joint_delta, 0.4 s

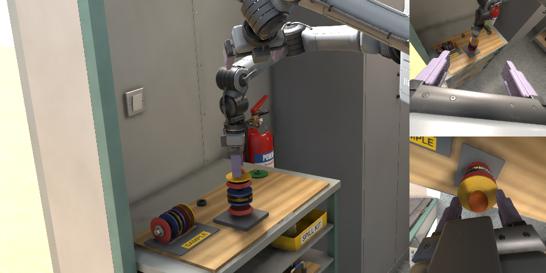R joints 89 48 -105 89 -74 -1 145, 513 -324 188, 0 0 -100, -25 -97 0, 64. L joints 109 47 -80 85 -64 51 -110, 537 119 613, -3 -84 -54, -100 -2 9, 94. Torso joints 762. Base. Camera 773 1344 835, -9 -95 -30, -99 12 -7

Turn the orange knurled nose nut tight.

R516529511556500464526500
